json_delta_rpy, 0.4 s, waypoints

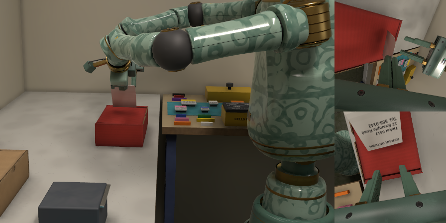R 538 -199 922, -1 37 -93, 100 2 0, 34. L 533 -71 968, 3 -74 -67, 4 -67 75, 0. Base. Camera 335 1368 1260, 4 -97 -25, -100 -5 2

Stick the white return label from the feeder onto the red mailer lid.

{"right": {"position": {"x": 0.0, "y": 0.4, "z": 0.3}}, "left": {"position": {"x": 1.2, "y": -9.1, "z": -0.6}, "rotation": {"roll": -0.2, "pitch": -0.1, "yaw": -1.4}}, "base": {"forward": -0.1, "left": 0.0, "turn_left": 0.0}}
